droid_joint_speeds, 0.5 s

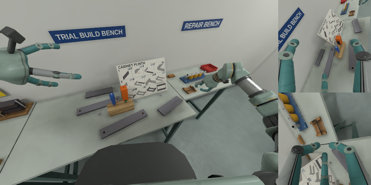R joints 54 62 -42 82 -139 88 24, 597 -502 157, 48 1 -88, -69 62 -37, 28, tips 0 -22 146, 19 11 147, -19 11 147. L joints 83 77 -37 139 -113 86 -82, 417 252 444, 72 -44 -54, -54 -84 -3, 142, tips 0 82 147, 71 -41 147, -71 -41 147. Torso joints 445. Base. Camera 106 -6 623, 70 -5 -71, -7 -100 0

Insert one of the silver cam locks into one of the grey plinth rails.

[0.02, 0.00, -0.01, 0.05, -0.03, 0.03, 0.04, 0.80, 0.000, 0.000, 0.000, 0.000, 0.000, 0.000, 0.000, 0.000, 0.000, -0.05, 0.07, 0.02, -0.02, 0.07, -0.08, -0.04, 0.00, 0.000, 0.000, 0.000, 0.000, 0.000, 0.000, 0.000, 0.000, 0.000, 0.000, -0.002, 0.042, 0.093]
